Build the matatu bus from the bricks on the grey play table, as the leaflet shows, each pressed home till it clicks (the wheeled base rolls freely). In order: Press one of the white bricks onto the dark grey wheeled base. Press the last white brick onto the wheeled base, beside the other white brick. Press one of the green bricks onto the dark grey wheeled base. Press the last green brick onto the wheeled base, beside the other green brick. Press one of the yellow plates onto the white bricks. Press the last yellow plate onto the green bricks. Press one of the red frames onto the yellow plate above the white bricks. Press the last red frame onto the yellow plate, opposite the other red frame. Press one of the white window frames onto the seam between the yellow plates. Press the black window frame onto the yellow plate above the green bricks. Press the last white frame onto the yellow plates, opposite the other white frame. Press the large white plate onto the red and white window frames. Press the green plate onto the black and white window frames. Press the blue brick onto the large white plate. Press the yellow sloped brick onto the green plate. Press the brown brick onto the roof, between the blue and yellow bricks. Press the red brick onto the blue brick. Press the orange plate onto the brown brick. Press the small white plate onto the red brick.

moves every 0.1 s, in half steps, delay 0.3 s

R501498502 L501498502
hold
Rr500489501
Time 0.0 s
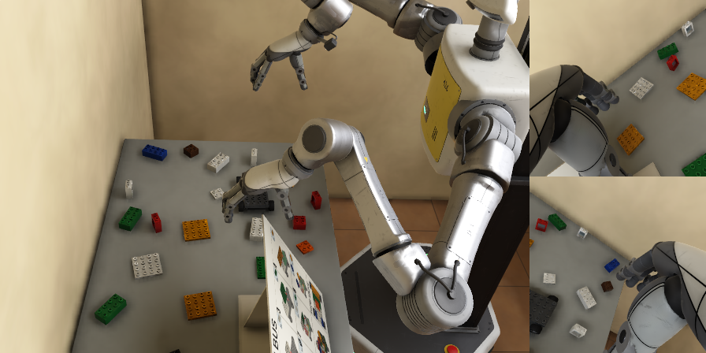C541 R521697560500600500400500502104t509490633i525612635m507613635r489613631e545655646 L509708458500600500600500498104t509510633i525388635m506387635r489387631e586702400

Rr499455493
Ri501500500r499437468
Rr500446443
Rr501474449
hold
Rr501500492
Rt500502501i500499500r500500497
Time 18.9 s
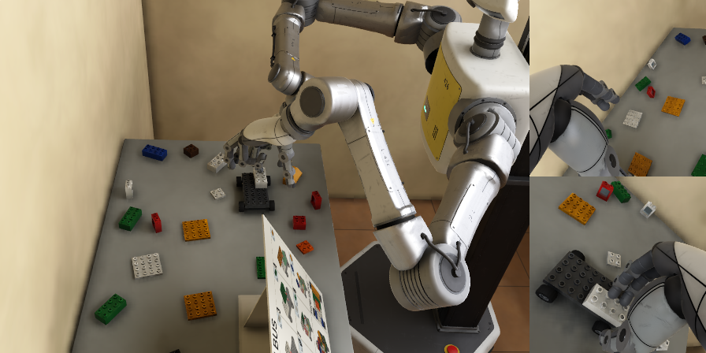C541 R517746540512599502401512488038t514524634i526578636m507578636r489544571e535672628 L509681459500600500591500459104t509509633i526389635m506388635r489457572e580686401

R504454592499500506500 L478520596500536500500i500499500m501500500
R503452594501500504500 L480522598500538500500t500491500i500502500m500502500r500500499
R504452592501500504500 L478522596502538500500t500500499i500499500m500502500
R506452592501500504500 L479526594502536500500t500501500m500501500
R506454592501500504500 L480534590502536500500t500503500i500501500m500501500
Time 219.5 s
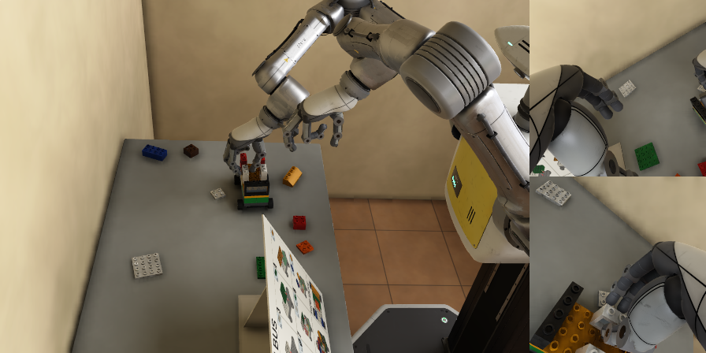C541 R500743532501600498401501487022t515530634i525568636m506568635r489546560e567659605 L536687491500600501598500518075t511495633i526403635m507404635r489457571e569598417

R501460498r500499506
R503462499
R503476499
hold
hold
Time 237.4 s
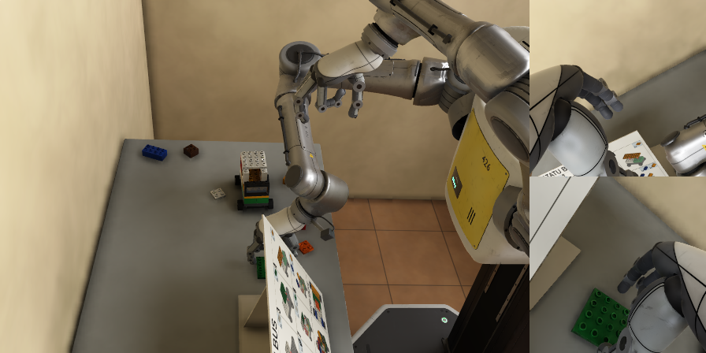C541 R518760469500600500400500494044t512510632i517593633m507547580r489543571e532679552 L537648464501600500598499518075t511495633i526403635m507404635r489457571e587591385

R502510501
R500522500
R500522500
R502516501
hold
R503504499
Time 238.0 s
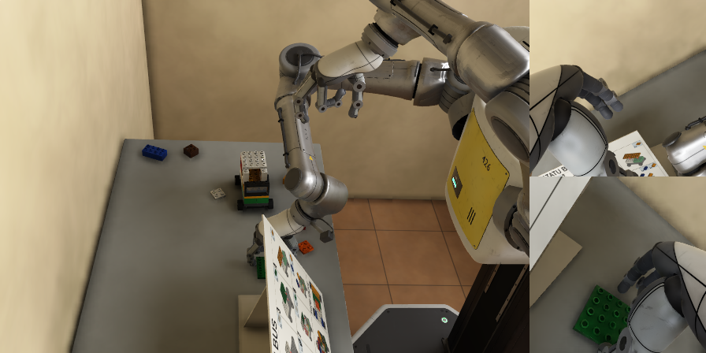C541 R518763470500600500400500494044t512510632i517593633m507547580r489543571e532681552 L537648464501600500598499518075t511495633i526403635m507404635r489457571e587591385

hold
hold
R502504501i500499500
hold
Rt500501498i499498498
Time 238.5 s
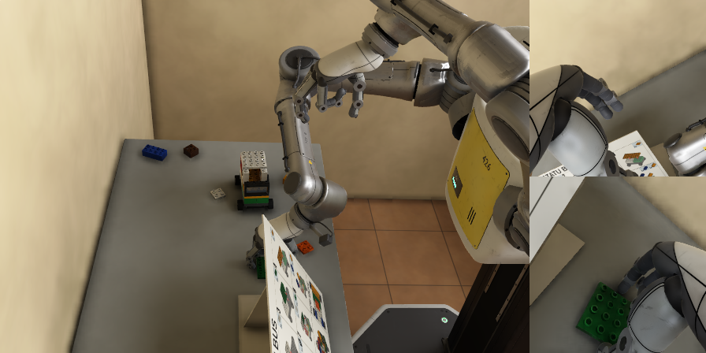C541 R518765470500600500400500494044t512510632i517593633m507547580r489543571e532682552 L537648464501600500598499518075t511495633i526403635m507404635r489457571e587591385

R503506499498500499500t501505495i500495495
R504508499i500495495
R503506499500502500500t501505495i500495495
Rt500503499i500498501
R502500501500500500500t500504501i501494501m500500499r500500499
Rt500505502i501493502m500500497r500500497
Rt500506500i501493499
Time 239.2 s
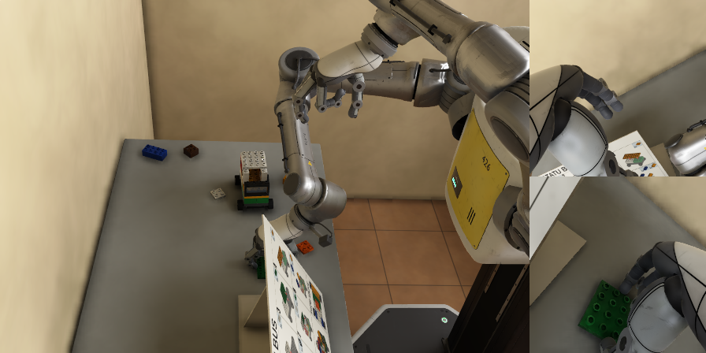C541 R518766470500600500400500494038t513514627i516589628m507547580r489543571e532683552 L537648464501600500598499518075t511495633i526403635m507404635r489457571e587591385

Rt500506499m500500497r500500497
Rt500506499m500500497r500500497
Rt500506499m500500497
Rt500506500m500500497r500501498
hold
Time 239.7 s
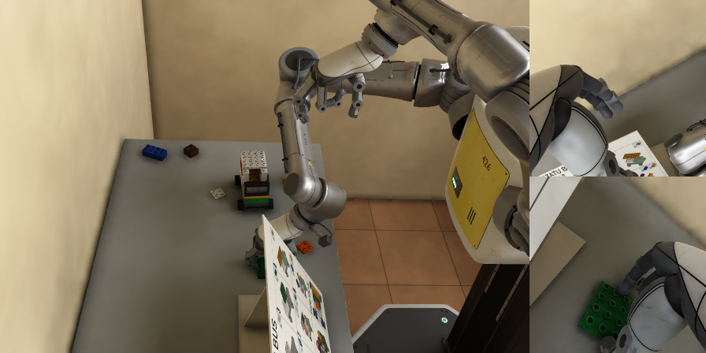C541 R518766470500600500400500494036t513515627i516587628m507547577r489543568e533683552 L537648464501600500598499518075t511495633i526403635m507404635r489457571e587591385

R503500499
R502492501
R502480501t500505500r500501499
R502460507t500505499
R499444516t500505498i500495499m500500499
R494438538t500504498m500500498r500500498
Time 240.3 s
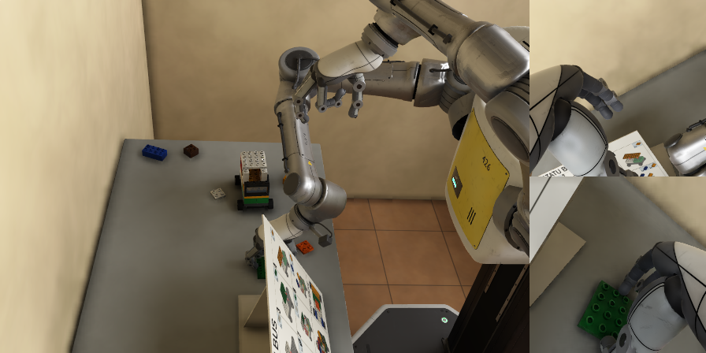C541 R518765470500600500400500494036t513515627i516587628m507547573r489544565e533682552 L537648464501600500598499518075t511495633i526403635m507404635r489457571e587591385

R491438556500498500500t499503499i500496499m500501497r500501498
R489438570t500496497i500504497m500500508r500498507
R488440578500498500500t500498497i500502497
R488442580500496500500t500499497i500502497
R488446580t501502499i500497499
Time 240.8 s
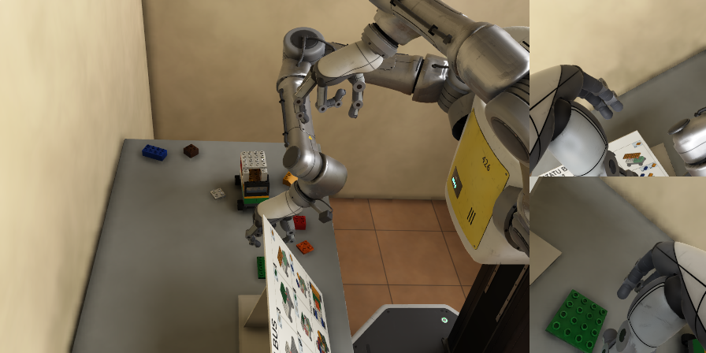C541 R516751477500600499400500494025t515522625i517579627m507548571r489545563e535672561 L537648463501600500598499518075t511495633i526403635m507404635r489457571e587591385

R490462566t500503500i500496500
R494482534t501504500i501495500
R498496506t501504500i501495500
R501500496t501504500i501495500
Rt501504500i500495500
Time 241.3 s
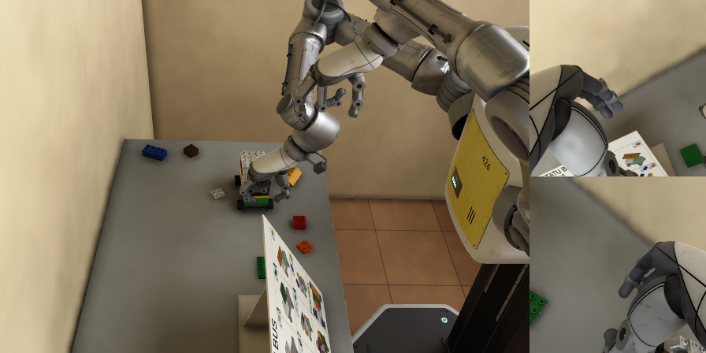C541 R513737498500600499400500491025t515522622i517579624m507547580r489543571e547660583 L537648464501600500598499518075t511495633i526403635m507404635r489457571e587591385

Rt501505500i500495500
Rt501505500i500495500
Rt501505500i501495500
Rt501505500i501495500
Rt501505500i501495500
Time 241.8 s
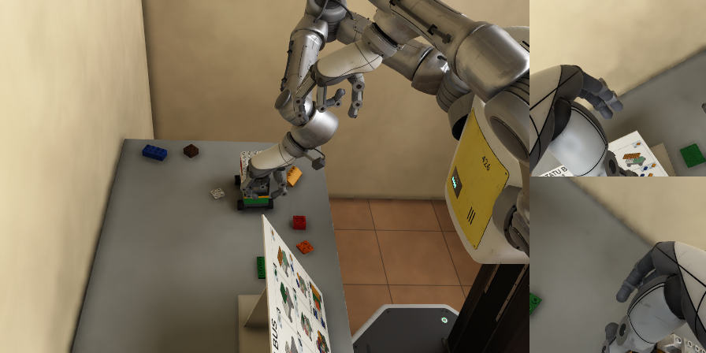C541 R513737499500600499400500491015t516528622i518571624m507547580r489543571e547660584 L537648464501600500598499518075t511495633i526403635m507404635r489457571e587591385

Rt501505500i500495500
Rt501505500i500495500
Rt501505500i500495500
Rt501505500i501495500
Rt501505500i501494500
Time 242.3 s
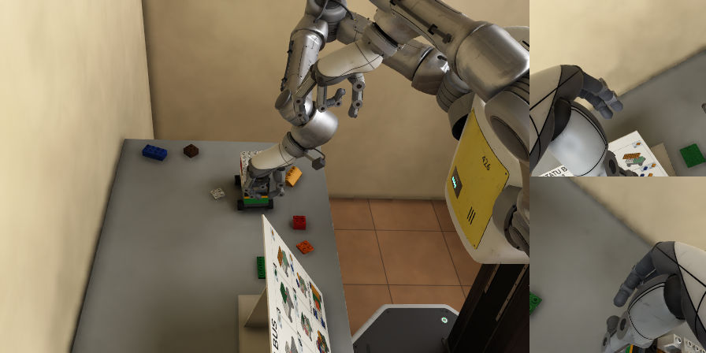C541 R513737499500600499400500491004t517536622i519564624m507547580r489543571e547660584 L537648464501600500598499518075t511495633i526403635m507404635r489457571e587591385

R503496497t499496500i499505500
R504494493t498491500i498510499
R506498481t498488500i498514499
R507512463t498488500i498512500
R511528445500502500500t498488500i498511500
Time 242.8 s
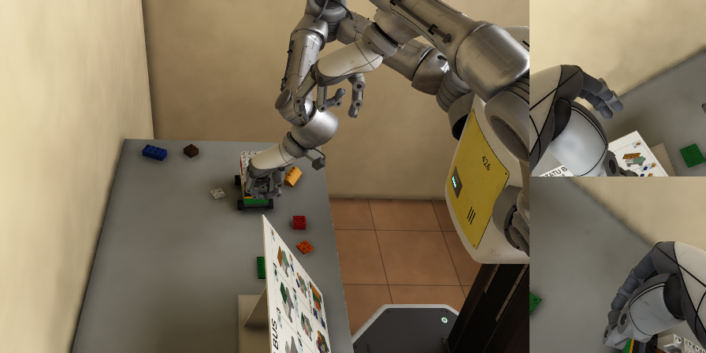C541 R513737498500600499400500491000t518542622i520558624m507547580r489543571e547660584 L537648464501600500598499518075t511495633i526403635m507404635r489457571e587591385

R515544431t498488500i499511500
R515552425502502501500t498489503i499511503
R517556424t497489506i499511507
R518554430499502502500t497489509i500508508
R514552442t498493506i500506506
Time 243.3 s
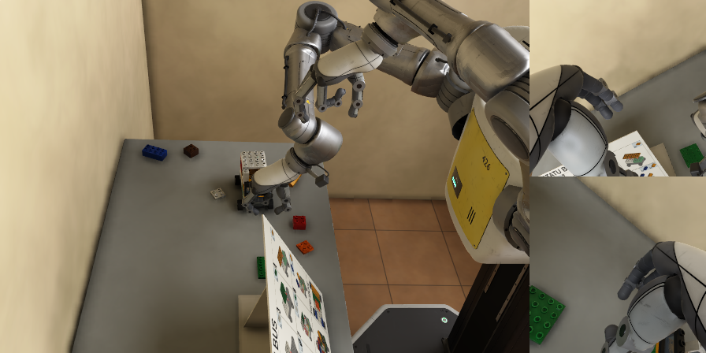C541 R515742487500600499400500492023t515523622i517578624m507547580r489543571e540665572 L537648464501600500598499518075t511495633i526403635m507404635r489457571e587591385

R510544461
R507532479t500498500i500502501
R504518493t500499500
R503506499500500500500
R502500501
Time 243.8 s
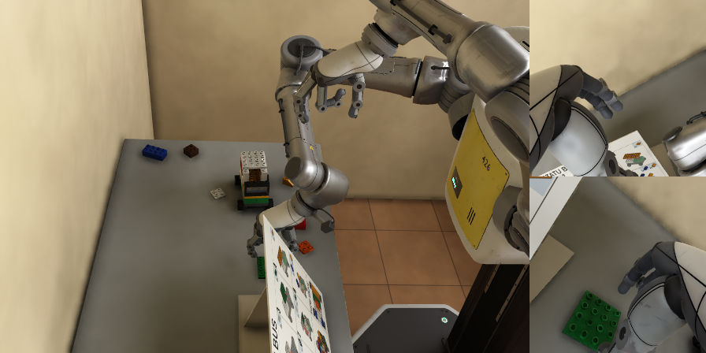C541 R518757471500600500400500494044t512510632i516592633m507547580r489543571e533677553 L537648463501600500598499518075t511495633i526403635m507404635r489457571e587591385

Rt500501500
hold
R500506500
R500518500
R502524501
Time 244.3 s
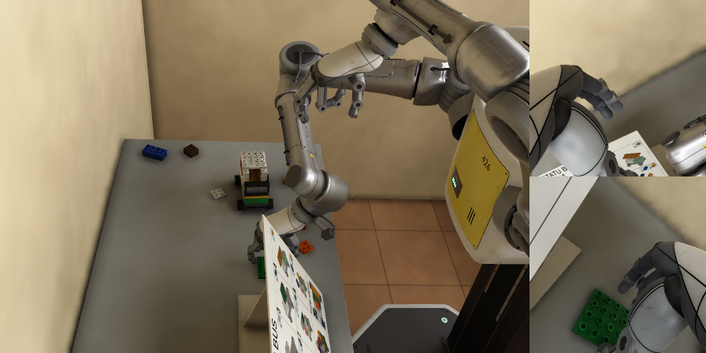C541 R518760469500600500400500494044t512509632i516592633m507547580r489543571e532679552 L537648464501600500598499518075t511495633i526403635m507404635r489457571e587591385

R502520501
R502512501
R502506501
hold
R502504501t500499500
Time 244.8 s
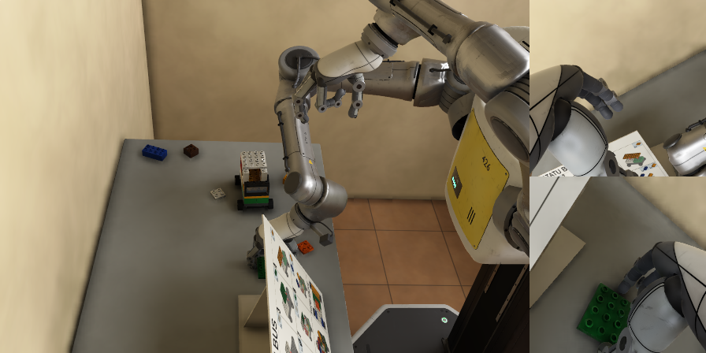C541 R518765469500600500400500494044t512510632i516592633m507547580r489543571e532682551 L537648464501600500598499518075t511495633i526403635m507404635r489457571e587591385

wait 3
R504506501t501503497i500497497
R504508501t501505495i500495495
R504508501
Rt501505495i500495495
R502502501t500503500i500497501
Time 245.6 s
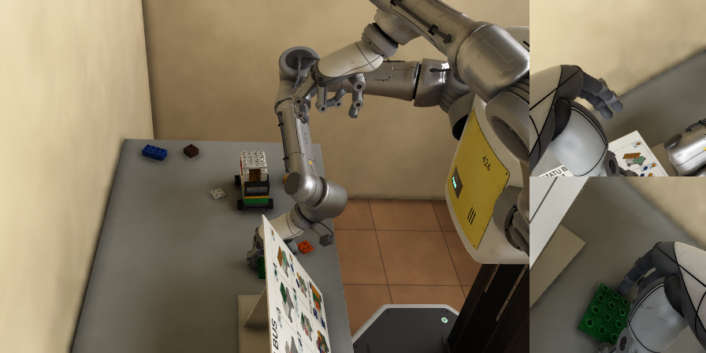C541 R518765469500600500400500494044t512510631i516592632m507547580r489543571e532682551 L537648464501600500598499518075t511495633i526403635m507404635r489457571e587591385

Rt500505501i501494501m500500498r500500499
Rt500505502i501494502m500500496r500500497
Rt500507500i501493499
Rt500506499m500500497r500500497
Rt500506499m500500497r500501497
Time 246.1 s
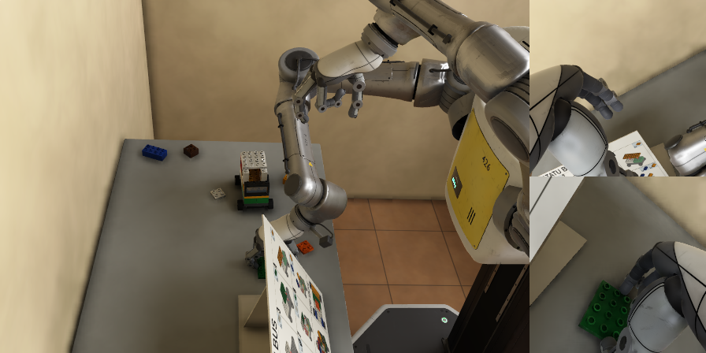C541 R518766470500600500400500494037t513514627i516588628m507547580r489543571e532683551 L537648464501600500598499518075t511495633i526403635m507404635r489457571e587591385

Rt500506499m500500497
hold
R502500501t500506500r500501498
R502492501
R504480501t500506500m500500499
R502460507t500505499
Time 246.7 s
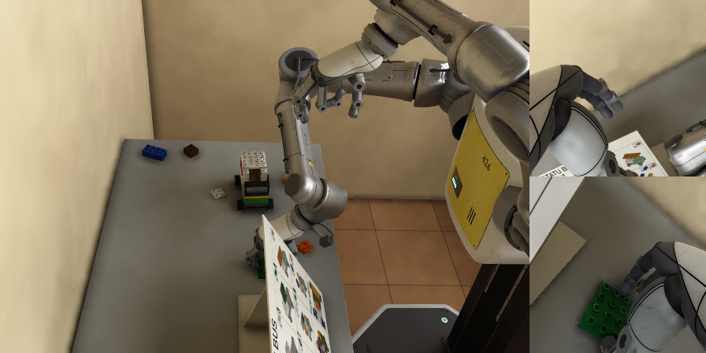C541 R518766470500600500400500494036t513515627i516586628m507547573r489544566e532683551 L537648464501600500598499518075t511495633i526403635m507404635r489457571e587591385

R499444516t500505499i500495499
R494438538t500506499i500494499m500500498r500500499
R491438556500498500500t500507498i501493498r500501498
R487438569t500508498i501492498m500501497
R487440576500498500500t500508498r500501498
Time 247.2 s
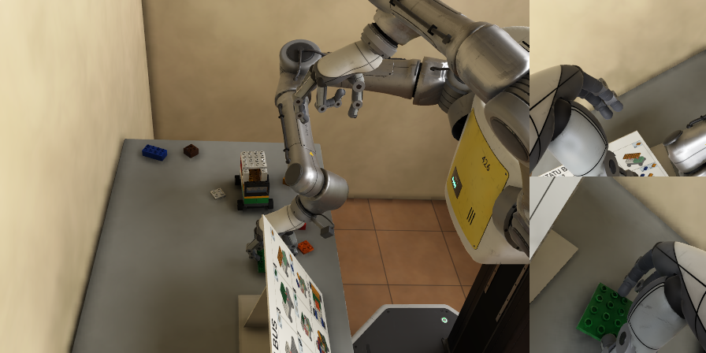C541 R518760471500600500400500494033t514517627i517584628m507547572r489545564e533677554 L537648463501600500598499518075t511495633i526403635m507404635r489457571e587591385

R488442580500498500500t500508498m500501498r500501498
R488446580500496500500t500508498
R485456581t500508499m500500499
R485468588501498498500
R484482591
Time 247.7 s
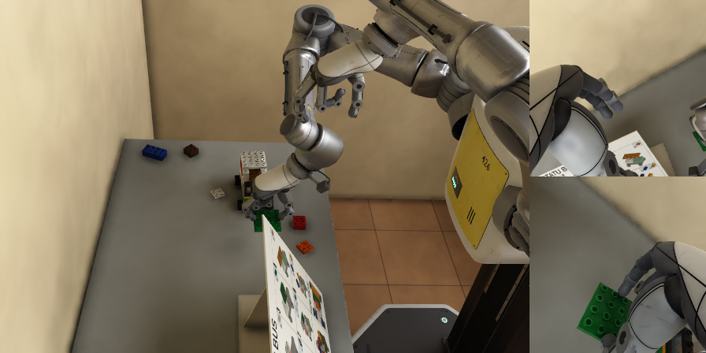C541 R514742490499600500400499492034t514517626i516584627m507548569r489546561e541663575 L537648464501600500598499518075t511495633i526403635m507404635r489457571e587591385

R483494593500498500500t500508499
R485504583t500508498
R489510570t500508498
R493512544t500508499
R498512520t500508499
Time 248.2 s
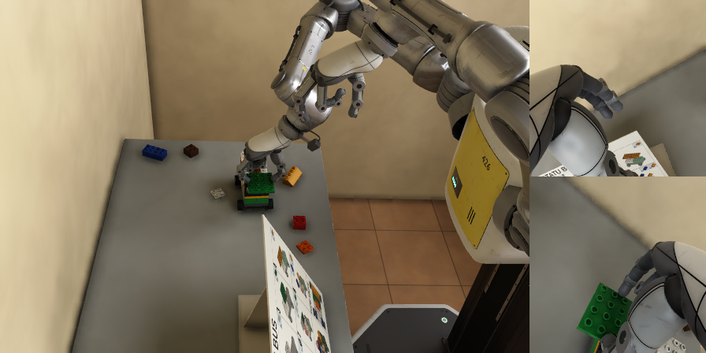C541 R510735514500600499401500489034t514517626i516584627m507548568r489547561e559657597 L537648464501600500598499518075t511495633i526403635m507404635r489457571e587591385

R500508506502500501500t500508499
Rt500509499
Rt500509499
Rt500508499
Rt500508499
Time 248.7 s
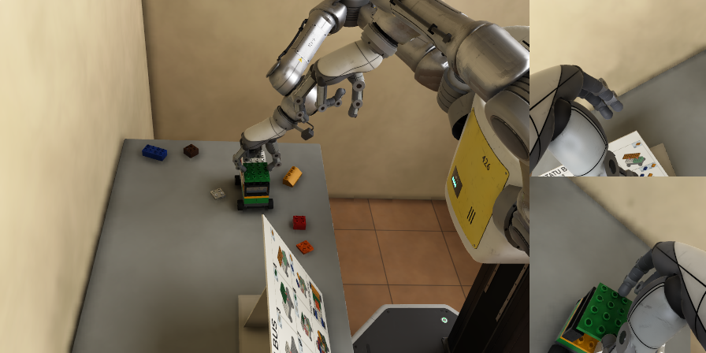C541 R508738525500600500401500489034t514516626i516584627m507548568r489547561e566658604 L537648464501600500598499518075t511495633i526403635m507404635r489457571e587591385

Rt500508499
R501498496t500508499
R502498494t500508499i501492498
Rt500508499
Rt500509498
Rt500509498
Rt500509498
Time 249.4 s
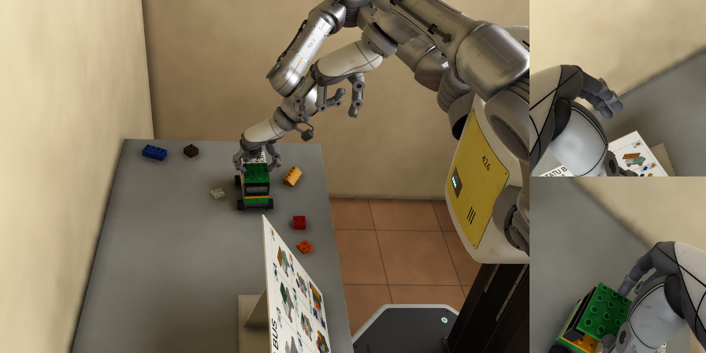C541 R508738525500600500401500489034t514516626i517584627m507548568r489547561e566658604 L537648464501600500598499518075t511495633i526403635m507404635r489457571e587591385

R503498499494500498500t500508499
R501498498486500498500t500508499
R500500500486500498500t500508499
R503502499t500508499
R503504499498500499500t500509499
R503504499t500509499
R503502499t500509498
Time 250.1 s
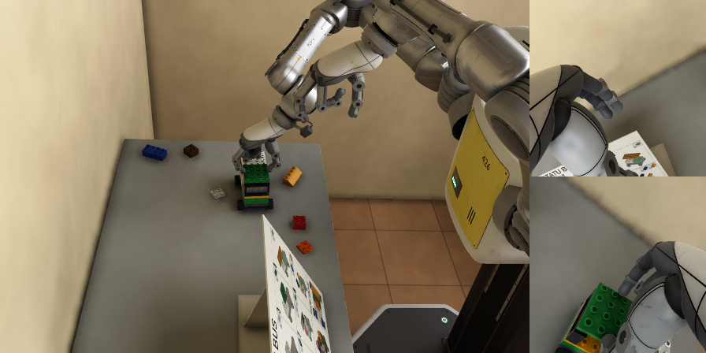C541 R508738524501600493401501489034t514517626i517584627m507548568r489547561e568659605 L537648464501600500598499518075t511495633i526403635m507404635r489457571e587591385

R504500499t500508498
R503500499t500508498
R499498497t500508499
R499498497t500508499
R501498498t500509499
